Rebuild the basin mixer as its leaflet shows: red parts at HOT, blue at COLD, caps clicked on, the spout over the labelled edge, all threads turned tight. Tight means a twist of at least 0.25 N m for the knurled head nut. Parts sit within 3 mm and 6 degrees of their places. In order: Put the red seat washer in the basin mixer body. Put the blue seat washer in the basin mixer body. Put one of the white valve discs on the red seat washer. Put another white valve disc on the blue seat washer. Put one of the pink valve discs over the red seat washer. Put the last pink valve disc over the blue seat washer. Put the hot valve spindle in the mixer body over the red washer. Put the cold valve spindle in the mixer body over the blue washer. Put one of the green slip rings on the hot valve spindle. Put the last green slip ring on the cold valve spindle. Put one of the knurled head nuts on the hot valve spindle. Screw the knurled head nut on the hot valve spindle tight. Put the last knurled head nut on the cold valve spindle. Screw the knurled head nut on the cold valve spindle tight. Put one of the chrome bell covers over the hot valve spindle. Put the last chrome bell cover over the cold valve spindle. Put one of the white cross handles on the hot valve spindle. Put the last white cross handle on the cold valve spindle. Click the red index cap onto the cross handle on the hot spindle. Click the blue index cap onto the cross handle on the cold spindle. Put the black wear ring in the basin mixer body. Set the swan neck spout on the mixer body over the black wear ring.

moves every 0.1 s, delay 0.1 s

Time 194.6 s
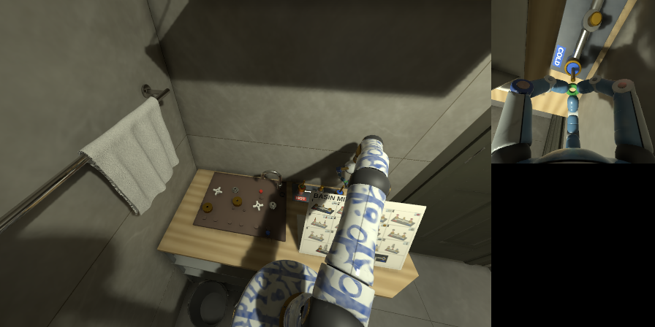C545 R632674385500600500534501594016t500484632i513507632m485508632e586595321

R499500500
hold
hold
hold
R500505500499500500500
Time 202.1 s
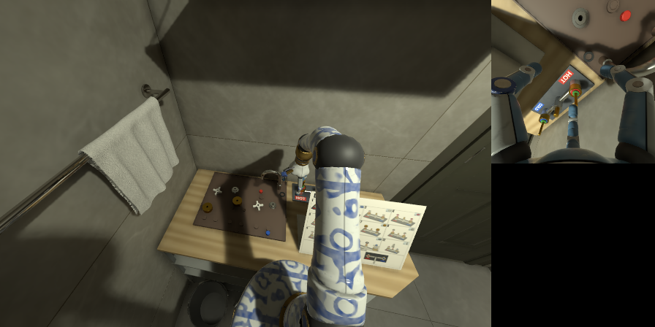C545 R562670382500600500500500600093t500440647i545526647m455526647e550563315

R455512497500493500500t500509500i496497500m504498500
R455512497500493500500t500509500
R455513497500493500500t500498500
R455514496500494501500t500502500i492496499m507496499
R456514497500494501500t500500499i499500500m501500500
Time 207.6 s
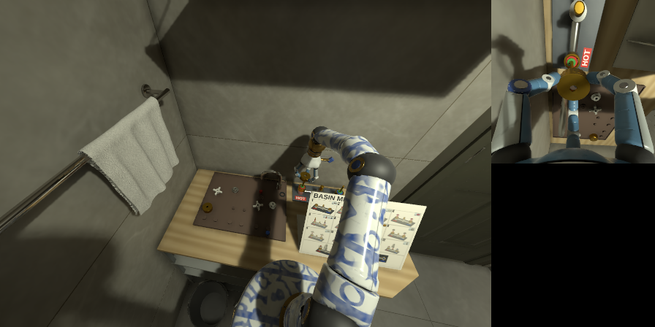C545 R583669395499600499447499415047t500469646i527516646m473516646e578580318

R502503501501499499500
hold
hold
hold
hold
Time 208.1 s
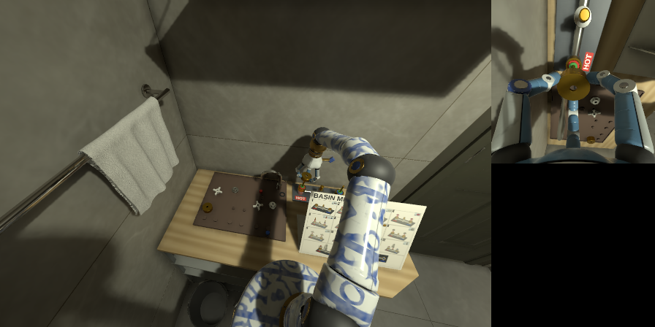C545 R583670395500600500448500414047t500469646i527516646m473516646e578580318

R500503499
R500507499501500500500
R500507499
R500505499501500499500
R500506499
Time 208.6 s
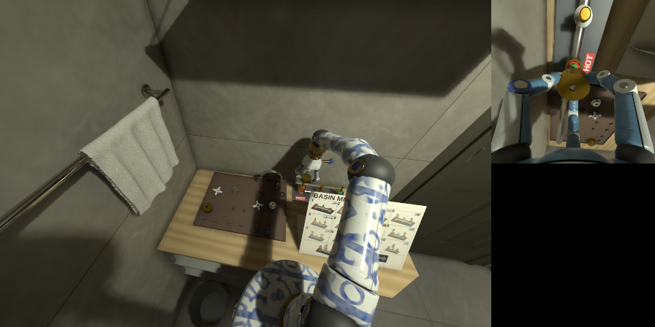C545 R583673395501600501448501414047t500469646i527516646m473516646e579581318

R499507500
R499509500
R500512500
R500516500
R500519500
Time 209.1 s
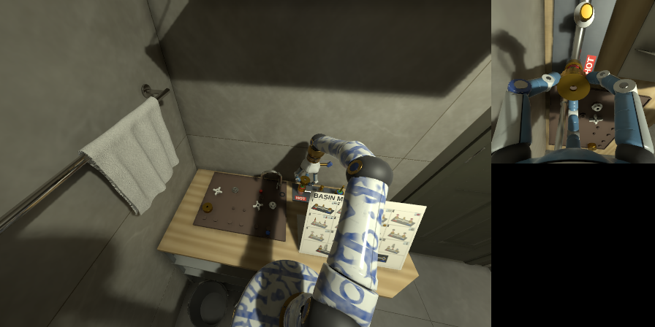C545 R583680395501600501448502414047t500469646i527516646m473516646e579584320

R500521500
R500520500
R500516500
R500511500
R500506499
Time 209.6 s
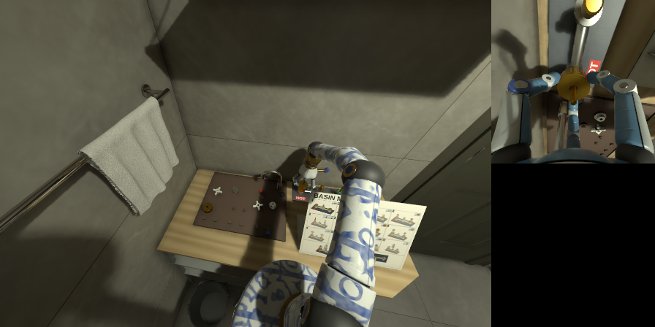C545 R583689395501600501448502414047t500469646i527516646m473516646e579589322

R500503500
hold
hold
hold
R500499500500525500500
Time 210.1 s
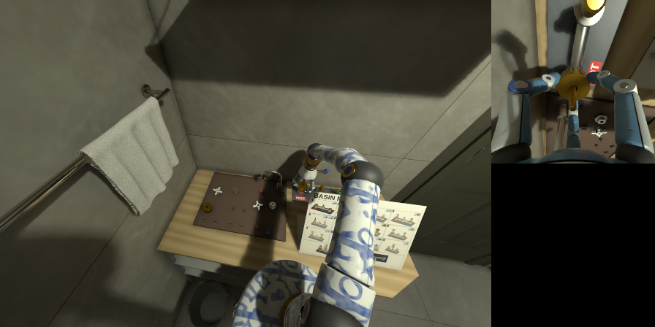C545 R583690395501600501448502414047t500469646i527516646m473516646e579589322

R500499500500550500500
R500499500500559500500
R500499500500560500500
R500499500500561500500
R500499500499561500500
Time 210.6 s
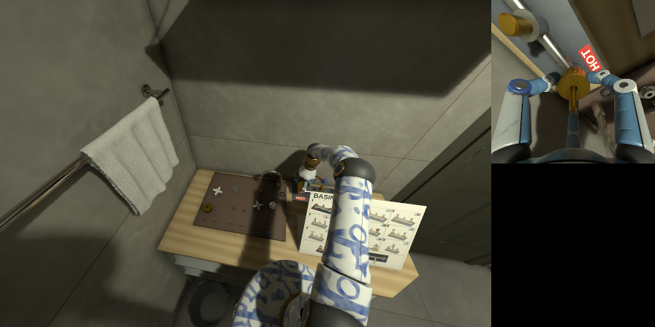C545 R583691395502600500400502500047t500469646i528516646m474516646e573588324

R500499500499560500500
R499499500500560500500
R499499500500560500500
R499499500499560500500m518488492
R499499500499560500500
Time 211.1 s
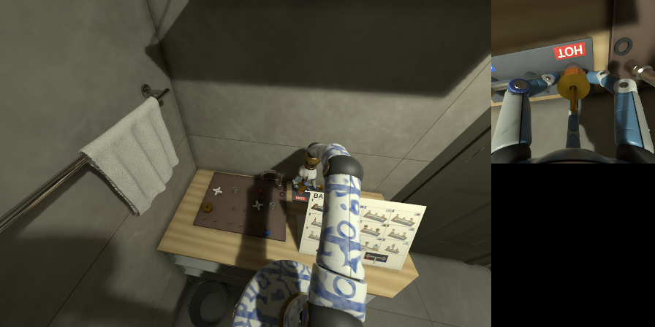C545 R583691395501600498446502584047t500469647i528515646m474516646e567588326

R499499500500560500500
R499499500500560499500
R499499500499561500500
R499500500499561500500
R499500500500560500500
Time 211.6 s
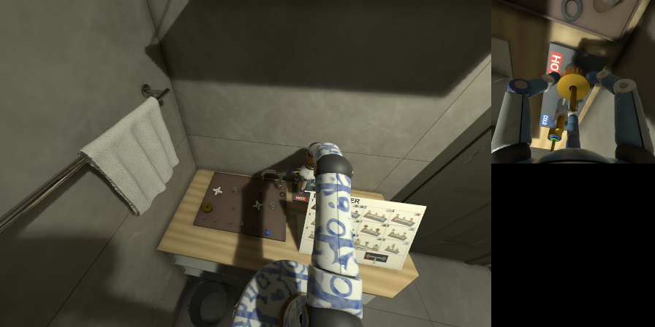C545 R583691395498600498561502579047t500469647i527516646m473515646e560589329

R499500500500560499500
R499500500499556500500
R499500500499536500500
hold
hold
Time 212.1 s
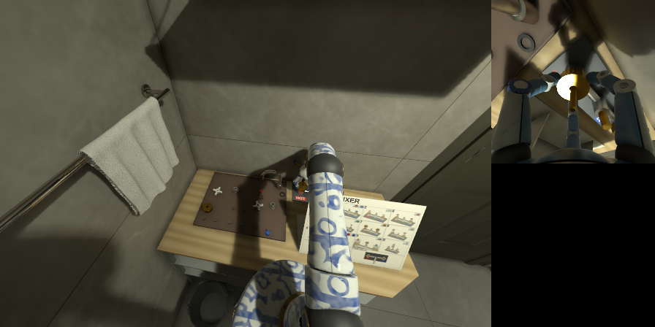C545 R583691395498600500599502515047t500469647i527516646m473516646e556589330

hold
Rt500509497i490493496m510493496
R499500500500498500500t500501500i499500500m501500500
R499500500500492500500t500499500i501500500m499500500
R500500500500484500500t500498500i501500500m499500500
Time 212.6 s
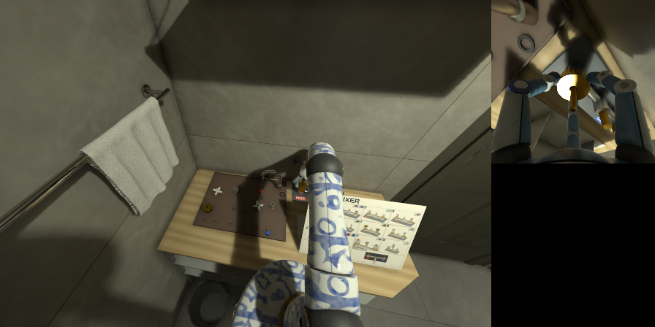C545 R583690395498600500599502517049t500468647i528517646m471517646e556588329

R500500500500466500500t500498500i502500500m499501500
R500500500500450500500t500497500i502500500m499502500
R500500500500443501500t500495500i504502500m498503500
R500500500500442501500
R501500500501442500500m498501500
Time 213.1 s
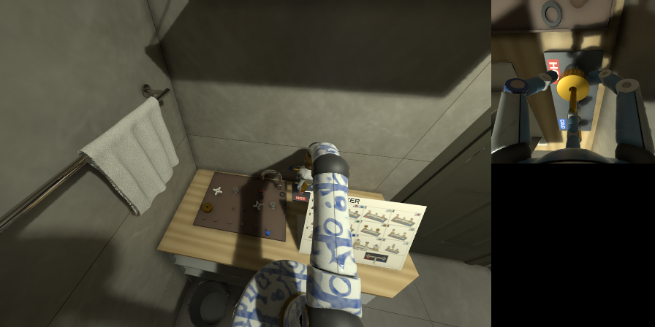C545 R583691395499600498550502587059t500463647i532519646m468519647e561589328

R501500500501441500500m499500500
R500499500500441500500
R500499500500442500500
R500499500500442501500
R500500500500441501500
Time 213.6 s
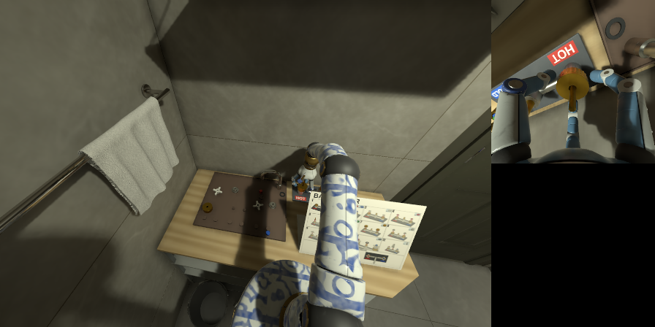C545 R583691395501600498447502585060t500462647i533519646m467519647e567588327

R500500500501442500500
R500500499501442500500
R500499499500442500500
R501499500500442500500
R500499500501442500500
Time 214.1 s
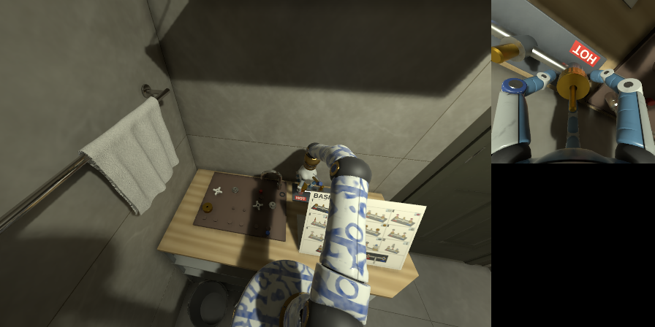C545 R583691395502600500400502493060t500462647i533519646m467519647e573588324

R500500500501441500500
R500500500500441500500
R501500500500446500500
R500499500500466501500
R500499499500487500500
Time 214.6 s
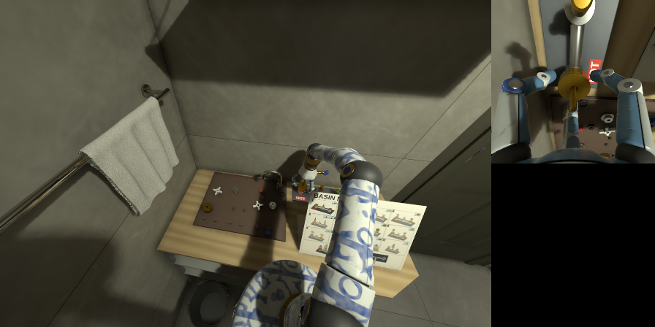C545 R583691395501600501447502415060t500462647i533519646m467519647e579590322

R500500500
hold
Rt500503500i498499500m503499500
Rt500506500i496497500m504498500
R500500500500502500500m504498500
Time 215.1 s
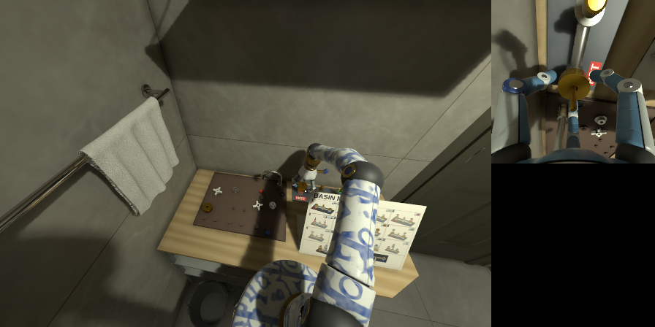C545 R583691395501600501449502414056t500465647i531518646m469518647e579590322

R500500500500508500500t500506500i496498500m504497500
R500500500500516500500t500506500i499500500m504497500
R500500500500533500500t500503500i500501500m500499500
R500500499500549500500t500506498i492495498m508495498
R499500499500557500500t500512495i483490494m516491494
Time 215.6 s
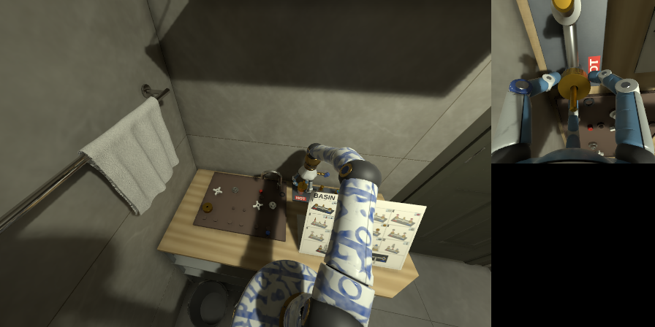C545 R583691395502600501421502438050t500469647i530517647m471517647e578589323

R499500500500559500500t500517493i478487491m522488491
R499500500499559500500m520489491
R499500500499558500500i479489491
R499500500500558500500
R499500500500559500500
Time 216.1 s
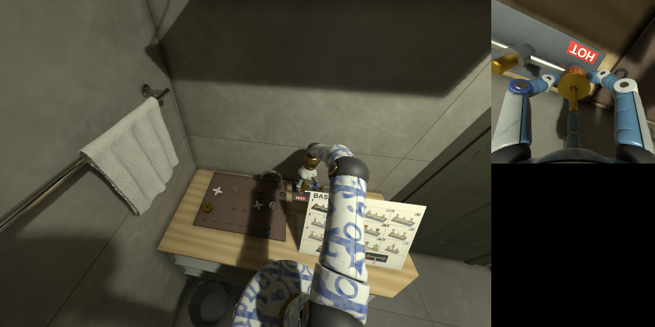C545 R583691395502600499413502549047t500470647i529515646m473515646e570588326

R499500500499559500500
R499500500499559500500
R499500500500558500500
R499500501500558500500
R499500501499559500500
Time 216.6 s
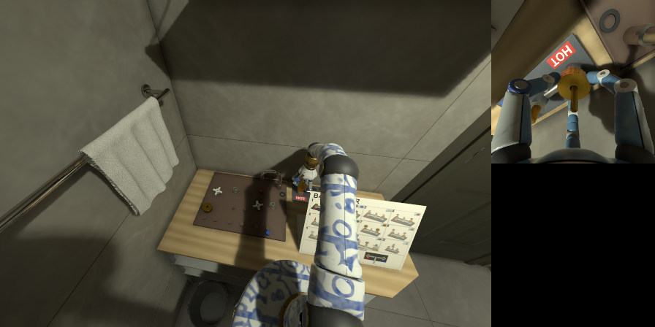C545 R583691395500600498503502600047t500469647i528516646m473515646e564588328

R499500501499559500500
R499500501500558500500e485501504
R499500501500558499500
R499500501499559499500
R499500501500555500500
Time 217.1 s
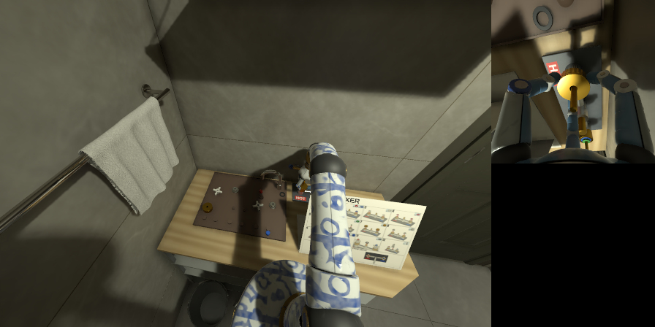C545 R583691395499600499585502553047t500470647i528516646m472515646e558589329

R500500501500534500500i481488492
R500500501500513500500
hold
hold
R500500500500500500500
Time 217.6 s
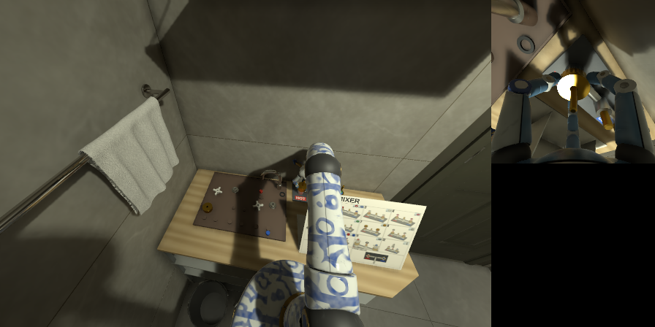C545 R583691395498600500599502514047t500470646i527516646m472515646e555589330

hold
hold
hold
hold
Ri482487492m521490491
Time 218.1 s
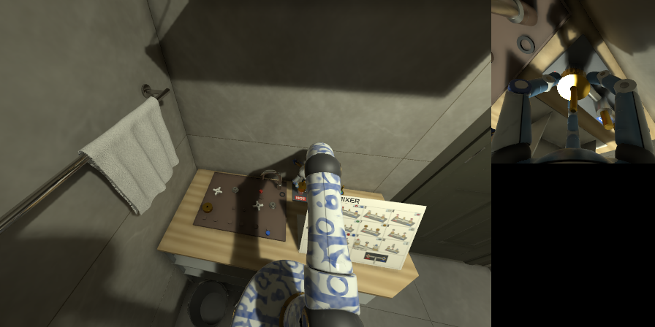C545 R583691395498600500599502513047t500470646i528516646m472515646e555589330

hold
hold
Ri482487493m520491492
R500500500500499500500t500508497i491494497m510496497
R500500501500497500500t500499500i499500500m500500501
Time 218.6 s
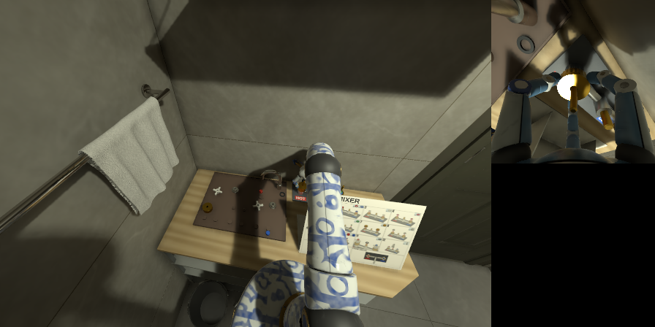C545 R583691395498600500599502514047t500470646i528516646m473515646e555589330

R500500501500492500500i501500500m499500500
R500500500500484500500t500499500i502500500m499501500
R500500500500467501500t500498500i502500500m499501499
R500500500500451501500t500497500i503501500m499502500
R500500500501443500500t500495500i503502500m497503500
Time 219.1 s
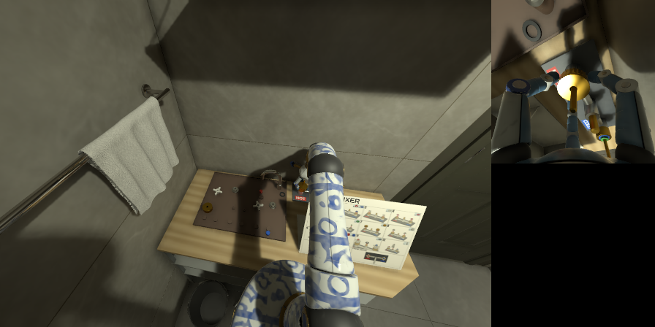C545 R583691395498600498582502557053t500466647i530517646m469517646e558589329

R500499500501441500500
R500499500501441500500m498501500
R500500500500442501500
R500500500500442500500
R500499500500441500500
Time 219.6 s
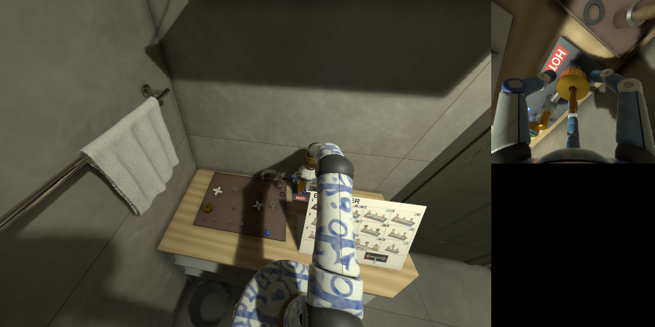C545 R583691395500600498488502599060t500462647i533519646m467518647e563588328

R500499500500441500500
R501500500500442500500
R500500500501442501500
R500499500501441501500
R500499499500441500500
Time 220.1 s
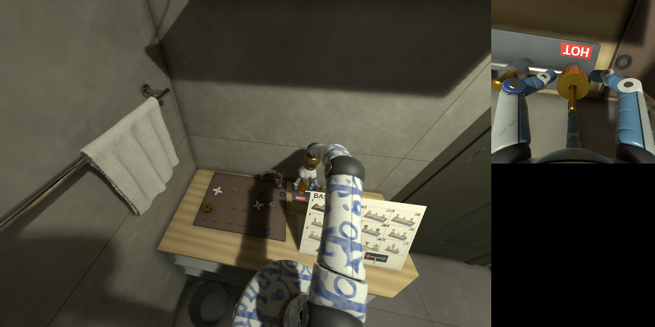C545 R583691395502600499411502545060t500462647i533519646m467518647e569588326

R500500500500442500500
R500500500501442500500
R501500500501441500500
R501499500501441500500
R500500500500446500500
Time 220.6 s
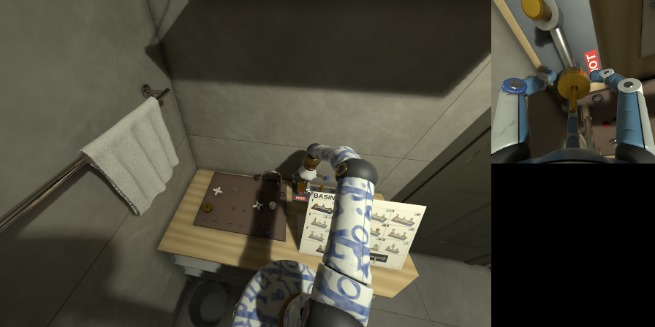C545 R583691395502600501425502433060t500462647i533519646m467518647e577589323

R500500500500466500500
R500499500500487500500
hold
hold
Rt500503500i498499500m503499500
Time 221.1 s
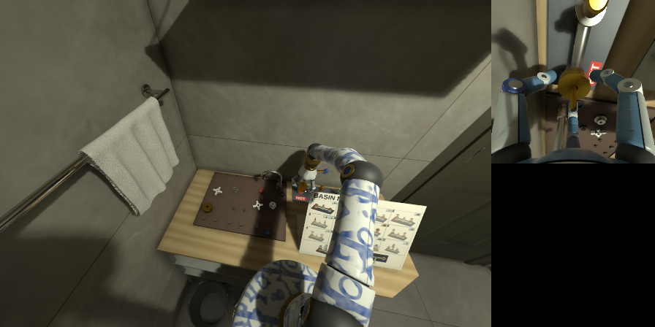C545 R583691395501600502449502414060t500462647i533519646m467518647e579589322

R500500499500502500500t500505500i496498500m505498500
R500500499500508500500t500505500
R500500500500516500500t500505500i496498500m504498500
R500500501500533500500t500505500i496498500m501499500
R500500500500549500500t500501500i500500501
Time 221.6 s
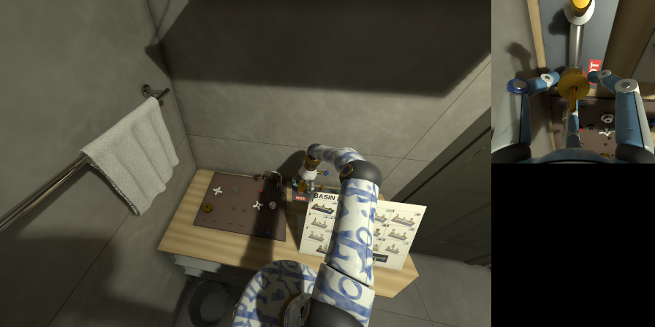C545 R583691395502600501428502430050t500468647i529517646m471517647e577589323

R499500500500557500500t500506498i492496498m509494497
R499500500499559500500t500512496i484492494m517490494
R499500500499559500500t500517493i477489490m521488491
R499500500500559500500
R499500500500559500500t500516494
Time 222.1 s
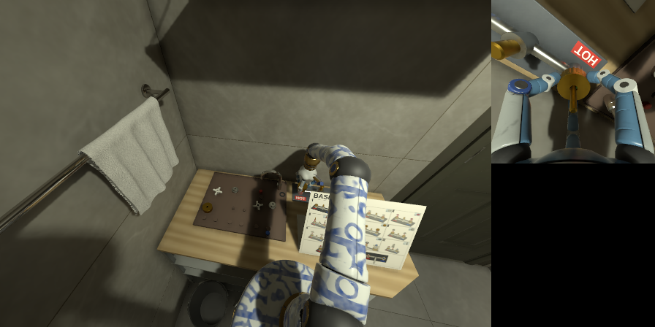C545 R583691395502600500405502530047t500470646i529515646m473516646e570588325

R499499500499558500500
R499500501499558500500
R499500501499559500500
R499500501500559500500
R499500501500559500500
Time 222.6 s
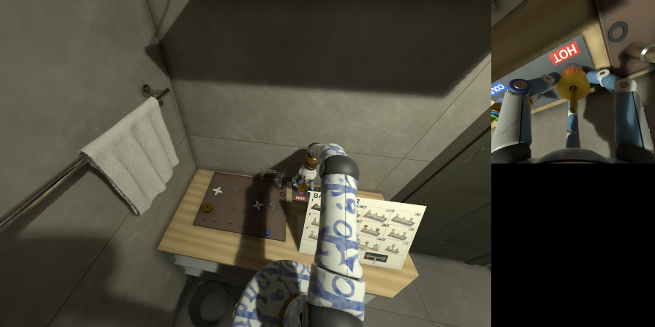C545 R583691395500600498471502596047t500469646i528515646m473515646e565588327

R499500500499559500500
R499500501499558500500
R499500501499558500500
R499500500500559500500i479491492m521491492
R500500500500559500500
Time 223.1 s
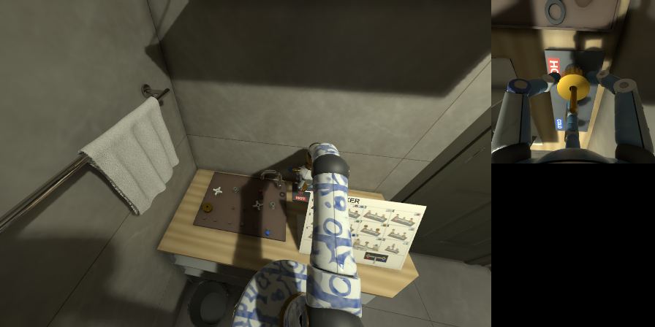C545 R583691395498600499578502562047t500470646i527516646m472515646e558589329

R500500500500555500500
R500500500499534500500
R500500500499513500500
R500500500500502500500
hold
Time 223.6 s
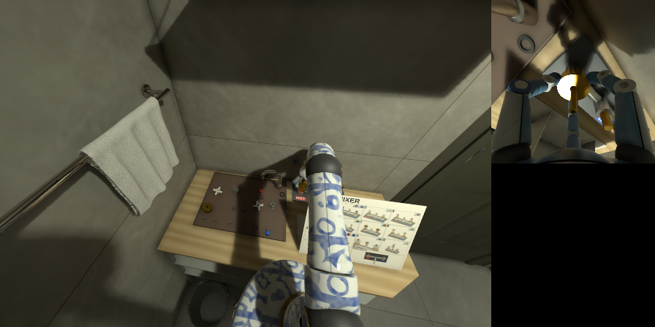C545 R583691395498600500599502514047t500470646i528516646m473516646e556589330

hold
Rt500511496i484492494m516493494
R500500500500498500500t500504499i494497499m506498499
R500500500500493500500t500499500i501500500m499500500
R500500500500484500500t500499500i501500500m499501500
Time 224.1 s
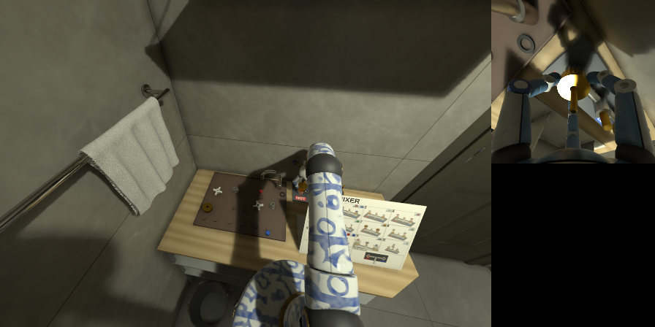C545 R583691395498600500598502519049t500469646i528517646m471516647e556589330

R500500500500467500500t500498500i502500500m499501500
R500500500500451500500t500498500i502501500m499502500
R501500501501443501500t500495500i504502500m497503500
R500500501501441501500t500495500
R500499500500441500500i502501500m498501500
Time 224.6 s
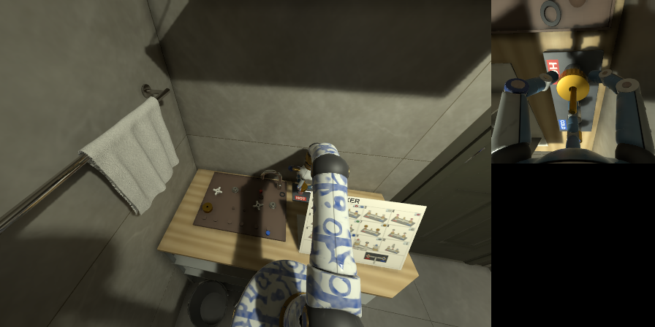C545 R583691395499600499550502587058t500464647i532519647m468519647e561589329

R500499499500442500500
R500500500500442501500
R501500500501441501500
R500500500501441500500
R500499500500442500500
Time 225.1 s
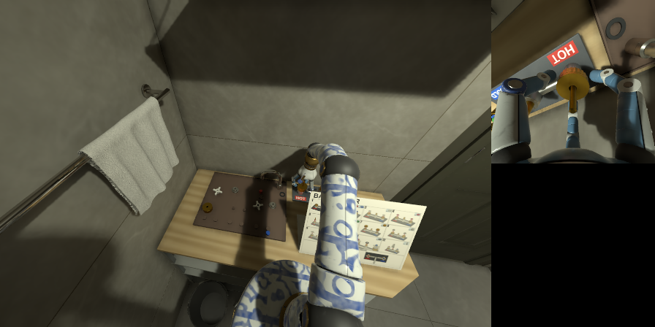C545 R583691395501600498456502590060t500462647i533519647m467519647e566588327

R500499500500442500500
R500500500501442500500
R500499499501442500500
R500499500500442500500
R500499500500441500500
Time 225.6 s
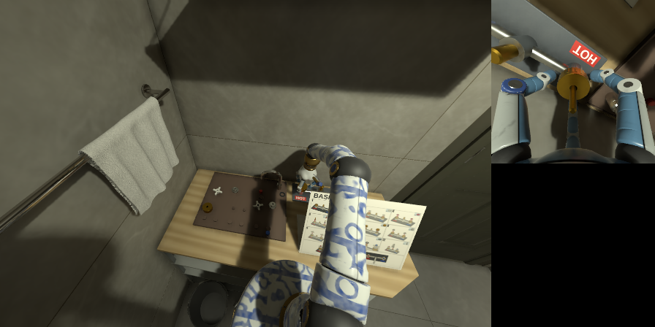C545 R583691395502600500400502504060t500462647i533519647m467519647e572588325

R500500500500441500500
R500500499501442501500
R501500500501446501500
R501499500500465500500
hold
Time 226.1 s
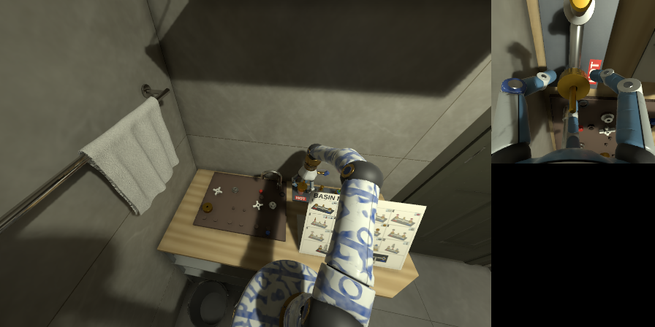C545 R583691395501600502444502417060t500462647i533519647m467519647e579589323

hold
hold
Rt500503500i498499500m503499500
R500500500500502500500t500505500i496498500m504498500
R500500500500507500500t500505500i496498500m504498500
